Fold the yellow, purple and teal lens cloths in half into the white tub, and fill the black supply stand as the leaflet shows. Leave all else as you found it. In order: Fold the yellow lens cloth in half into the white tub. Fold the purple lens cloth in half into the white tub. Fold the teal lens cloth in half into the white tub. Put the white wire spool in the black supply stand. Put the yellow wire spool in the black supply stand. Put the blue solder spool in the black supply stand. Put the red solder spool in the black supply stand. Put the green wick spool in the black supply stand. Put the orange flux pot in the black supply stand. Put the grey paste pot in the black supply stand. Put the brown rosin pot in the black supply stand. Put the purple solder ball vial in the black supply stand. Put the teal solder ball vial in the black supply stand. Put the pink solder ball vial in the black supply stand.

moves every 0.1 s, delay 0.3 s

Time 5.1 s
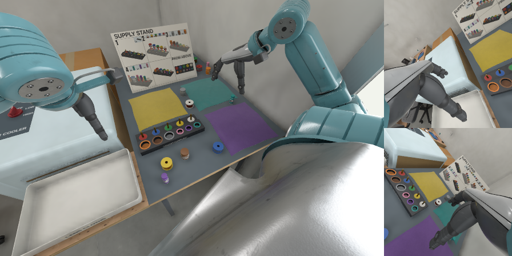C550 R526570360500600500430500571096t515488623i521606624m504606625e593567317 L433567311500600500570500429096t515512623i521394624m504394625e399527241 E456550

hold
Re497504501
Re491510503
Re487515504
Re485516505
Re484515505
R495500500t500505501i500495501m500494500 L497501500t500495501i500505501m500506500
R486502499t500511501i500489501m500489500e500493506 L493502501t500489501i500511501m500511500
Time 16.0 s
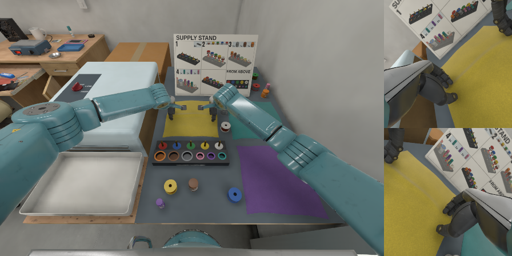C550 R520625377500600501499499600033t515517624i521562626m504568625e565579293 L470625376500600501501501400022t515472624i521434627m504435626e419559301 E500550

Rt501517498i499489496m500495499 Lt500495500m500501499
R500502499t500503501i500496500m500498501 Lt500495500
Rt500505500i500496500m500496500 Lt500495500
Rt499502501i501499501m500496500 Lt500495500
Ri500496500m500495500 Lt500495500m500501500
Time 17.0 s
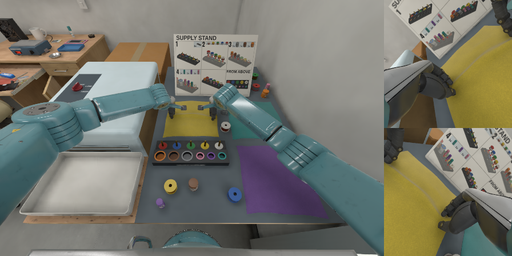C550 R520625377500600501499499600014t515528624i521551626m504563626e565579294 L470625376500600500500500400009t515460626i521435626m504438625e419559301 E500550

Rt500506500 Lt504469485i499520493m500510496
Rt500506500 Lt506459477i499528489m501516494
Lt505467481m501512495
Rt502518494i498489495m500494498 Lt505474484
Rt504532486i497480490m500489496 Lt506474484i501524489
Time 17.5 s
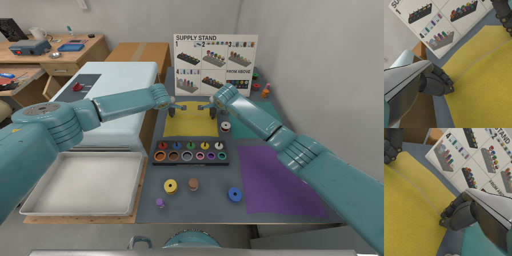C550 R520625376500600500499500600006t515533625i521548625m504561625e565579294 L470625376500600500500500400000t515447621i521440625m504443623e419559301 E500550

Rt506541478i496473484m501486494
hold
Lm500508496
Rt508536480i496476486m500493497
hold
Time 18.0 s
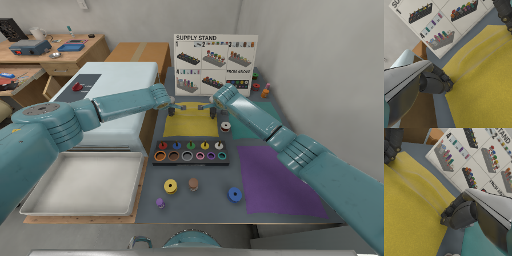C550 R520625376500600500499500600000t512539624i521545624m505553622e565579294 L470625376500600500501500400000t515442620i523441625m505446623e419559301 E500550

hold
hold
hold
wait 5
Rt509534481i497481488
hold
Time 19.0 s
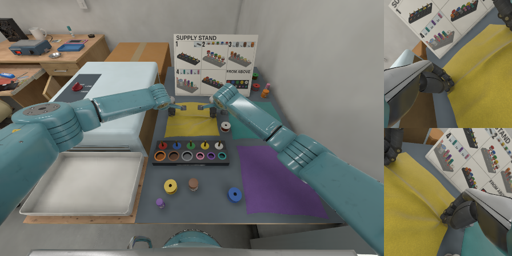C550 R520625376500600500500500600000t511542623i521542622m505555623e565579294 L470625376500600500501500400000t515441620i523441625m504446623e419559301 E500550

Rt509530483
Rt509526485m500488494
hold
Rt509524486
Rt508518490i499491494m500493496 Lt504483490i497518492m500504498
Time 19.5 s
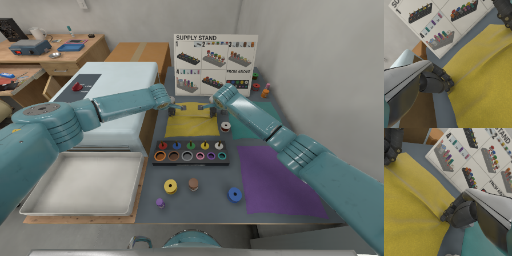C550 R520625376500600500500500600000t511550619i520538621m504556624e565579293 L470625376500600500501500400000t515441620i523442625m504446623e419559301 E500550

Rt506496500i501512503m500506499 Lt501509501i498503498m500492501
Rt504472505i503535507m500515501 Lt500535505i497485500m500481502
Rt503465506i502539505m500520502 Lt500542505i497479501m500476503
Rt503465506i502537504m500520502 Li498477501m500481502
Rt502481501i499526499m501516501 Lt500525500i499482500m500487501
Rt502490499i499517498m501512500 Lt500517499m500491500
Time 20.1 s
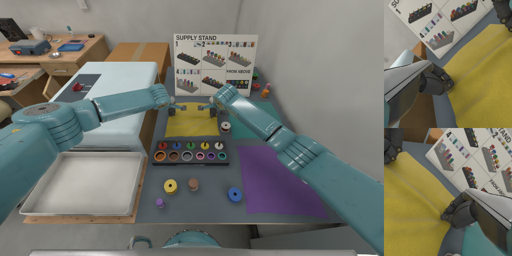C550 R520625376500600500500500600016t513532623i522559625m504568624e565579294 L470625376500600500500500400017t515464624i521432625m504431624e419559301 E500550

Rt502492499i498511498 Lt500516499i500499500m500493500
Rt502493499i500499500 Lt500511499i500504500m500493500
Rt501496500i500494501 Lt500504500i500505501m500495501
Rt500504501i501496502 Lt500490500m500501500
Rt500513500i500495501m500498500 Lt501475499i500511500m500507500
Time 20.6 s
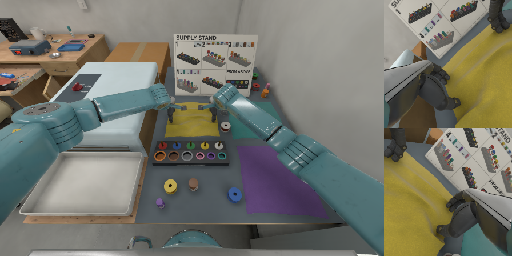C550 R520625376500600500500500600056t515513624i520587624m505582625e565579294 L470625376500600500500500400058t515491624i521416625m504420624e419559301 E500550

Rt500521498i500491500m500495500 Lt502463493i500520497m500512498
Rt501528495i500486498m500492499 Lt503465491i500522496m500513498
Rt501520496m500492499 Lt499510502i501500500m500500501
Rt500507499i500492499m500494500 Lt498526505i501486502m500492502
Rt499497501i500498500m500495500 Lt498528506i501480502m500489502
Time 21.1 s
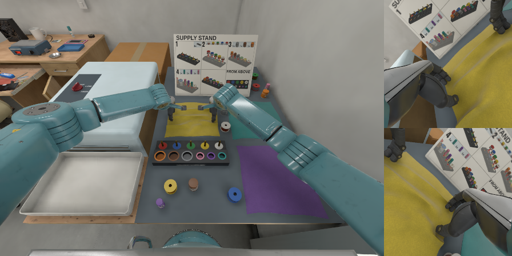C550 R520625376500600500500500600034t516529623i521576625m505579624e565579293 L470625376500600500501500400014t517460619i521433624m504429623e419559301 E500550

Rt499494503i500501501m500497501 Li500483501m500490501
Lt500507500i500488500m500493501
Rt500496502i500502501 Lt500506500m500494501
Rm500498501 Lt500506500
Li500499500
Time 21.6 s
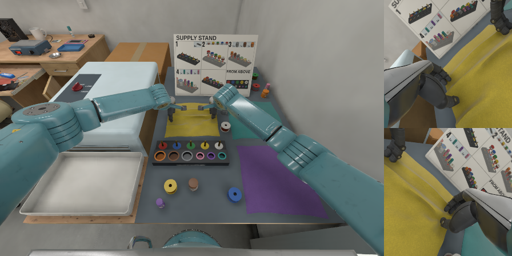C550 R520625376500600500500500600024t515532623i521570625m505573625e565579293 L470625376500600500500500400050t515483624i521417625m504420625e419559301 E500550

Rt500498500 Li500500501
Li500502500m500497501
R500501500 L499501501i500503500
R500499500500500500500t500499500 L499499500500500500500t500499500i500503500
R500495499501500500500t500493501 L500495500501500500500i500504500m500498501
R500491499502500500500t500487501i500506501m499505500 L500491500502500500500t500498500
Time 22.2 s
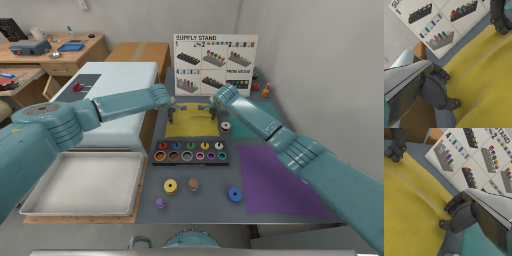C550 R520625376500600500500500600027t515529624i521571625m505572626e565579293 L470625376500600500500500400056t515489624i521417625m504419625e419559301 E500550

R499490499t500486500i500508500m500508499 L501490497t500498500i500503500m500502500
R499494497501500500500t500490500m500507500 L502493494501500500500m500503499
R498499496m500504500 L502499494501500500500i500501500
R499506497 L501505496t500499500
R499508499e501501500 L501509498m500501500
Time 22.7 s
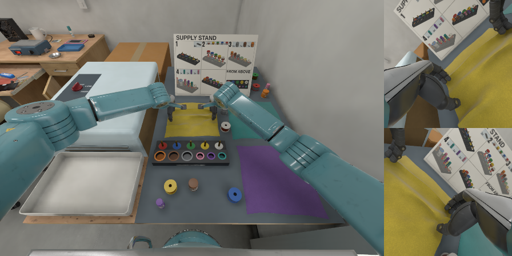C550 R520621376500600503499497600047t515516624i521578625m504578625e567579293 L471621374500600502500502400052t515487624i521421625m504419626e417558301 E500550

R499508500e501500500 L500509499
R500506501 L500508499
R500505500 L500505500
R500504500 L500504500
hold
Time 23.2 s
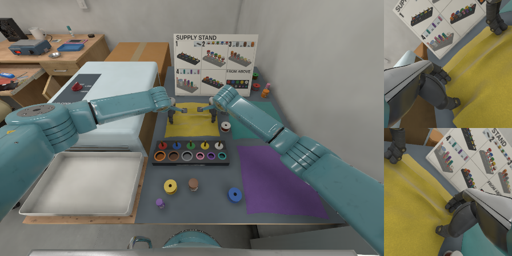C550 R520625375500600503499497600050t515514624i521579625m504579625e567579293 L471625373500600503500503400050t515486624i521421625m504421625e417560300 E500550

hold
Rt500506500i500495500m500495500 Lt501495500i500505500m500505500
hold
Ri500495500m500495500 Li500505500m500505500
Ri500496500m500495500 Li500505500m500505500
Rt501501500i500496500m500495500 Lt501495500i500505500m500505500
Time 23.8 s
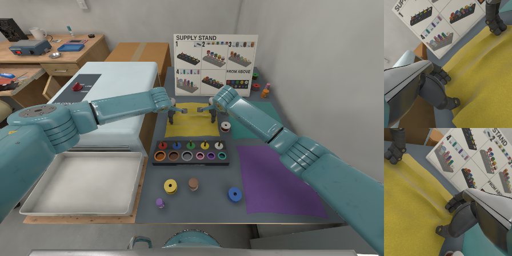C550 R520625375500600503499497600047t515515624i521577625m504577626e566579293 L471625373500600503500503400047t515485624i521423626m504423625e417560301 E500550

Ri500496500m500495500 Li500505500m500505500
Ri500496500m500494500 Li500506500m500505500
Ri500496500m500495500 Lt501499500i500506500m500505500
Ri500496500m500494500 Li500506500m500505500
Ri500496500m500494500 Li500506500m500505500
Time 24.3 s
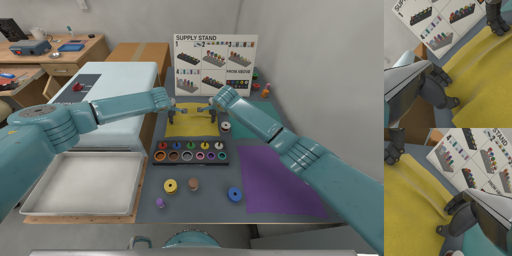C550 R520625375500600503499497600040t515515624i521570625m504569626e566579293 L471625373500600502500502400039t514484624i521431626m504431625e417560301 E500550

Ri500496500m500494500 Li500506500m500505500
Ri500496500m500494500 Li500506500m500505500
Ri500496500m500494500 Li500506500m500505500
Ri500495500m500494500 Li500506500m500505500
Ri500495500m500494499 Li500506500m500505500
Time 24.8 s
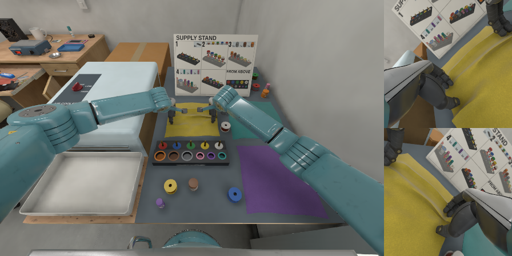C550 R520625375500600503499497600032t515515624i521564625m504560626e566579293 L471625373500600503500503400031t515485624i521441626m504438625e417560301 E500550

Ri500495500m500494499 Li500507499m500505500
Ri500495500m500494500 Li500507499m500505500
Ri500495500m500495500 Li500506498m500506499
Ri500495500m500495500 Lm500506500
Ri500495500 Lm500505500
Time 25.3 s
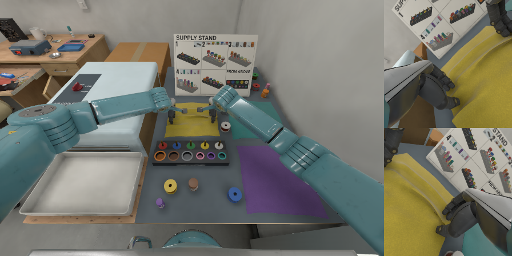C550 R520625375500600503499497600024t515515624i521557625m504551625e566579293 L471625373500600503500503400022t515485624i521450625m504446626e417560301 E500550

Ri500495500 Lt501494500i500499501
Ri500494499 Lt501487499i499501500m500502498
Rt501510500i500497499m500498499 Lt501480497i499507497m500504497
Rt501518498i499493497m500496498 Lt502475495i498512495m500506496
Rt502525496i499491496m501494497 Lt502478495m500505498
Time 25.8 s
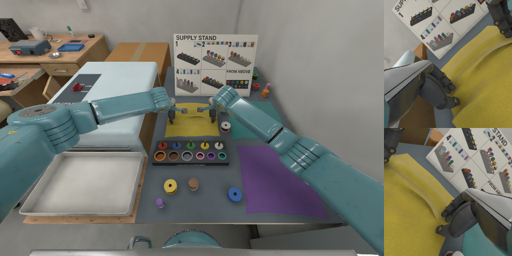C550 R520625375500600503499497600019t515515624i521550626m504547626e566579293 L471625373500600503500503400017t515483624i521452625m504451626e417560301 E500550

Rt502525495i499490496m501495497 Li500507496m500504499
Rt502519496i499492497 Lt502484496m500504500
Rt501513496
Rt501513496i499493496 Lt502483496
Lm501501499
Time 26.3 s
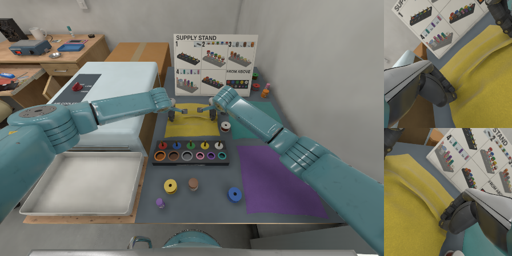C550 R520625375500600503499497600000t516531623i521542623m505543623e566580293 L471625373500600503500503400000t515472623i518458622m504457622e417560301 E500550

Lt502482495
Ri498494497
hold
R501501500t501512496i497495497 L499503501
R501499500 L499500501
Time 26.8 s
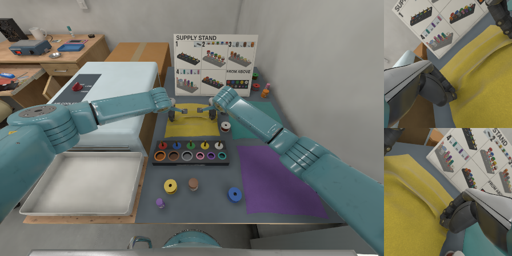C550 R519625375500600503499497600000t516533623i523541622m505543623e567580293 L471625373500600503500503400000t514472624i519459622m505458623e417560301 E500550

R501496501i497494497 L499497501e499494501
R500493501 L499494501
R500491500i500492496 L500491500
R500490500 L500490500
R500490500 L500490501
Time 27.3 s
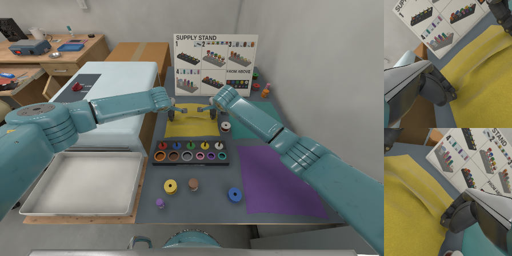C550 R520624375500600503500497600000t515534622i518543623m505543624e567579293 L471624373500600503500503400000t514471624i519459622m505458623e417558301 E500550

R500491500t502511497i497494497 L500490501
R500491500 L500491500
R500492500 L500492499
R500494500i501494497m500502499 L500494500
hold
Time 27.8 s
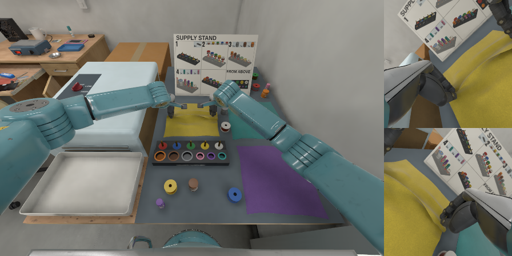C550 R520618375500600503500497600000t514535622i519544623m505542623e568578294 L471618373500600503500503400000t514471624i519459622m505458623e415556301 E500550

hold
Rt502504499i500498499m499502501
Rt501494501i500503501m499504502
R500500500t500493501i500505501m499505502 Lt502484496i501504498m500499500
Rt500490501i501512502m500513502 Lt502493498i502493502m499488502
